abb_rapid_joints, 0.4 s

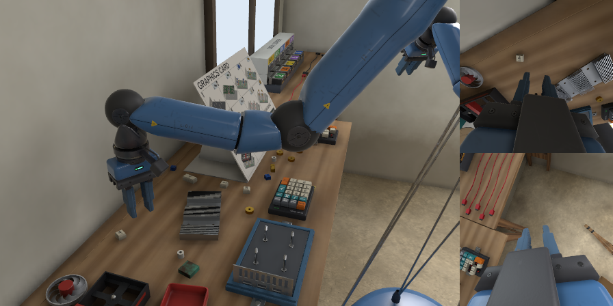R joints 29 -8 138 0 -95 0, 411 -398 192, 50 -27 -82, -48 -88 0, 28. L joints 50 29 74 0 -103 -53, 414 616 74, -1 -1 -100, -4 -100 1, 28. Torso joints 702. Base. Camera -238 895 564, 69 -56 -47, -63 -78 0
T_ROB_R: MoveAbsJ [29.0,-8.4,138.1,0.3,-95.2,-0.4], vmax, fine, tool0;
T_ROB_R: g_MoveTo 27.5;
T_ROB_L: MoveAbsJ [50.1,28.5,73.9,0.0,-103.1,-52.6], vmax, fine, tool0;
T_ROB_L: g_MoveTo 28.2;
Set_torso [701.7];
Set_base [0.0,0.0,0.0];

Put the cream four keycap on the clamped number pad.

T_ROB_R: MoveAbsJ [29.1,-8.4,138.0,0.3,-95.2,-0.5], vmax, fine, tool0;
T_ROB_L: MoveAbsJ [51.6,36.9,53.9,0.2,-90.9,-48.3], vmax, fine, tool0;
Set_base [-0.2,0.0,0.0];
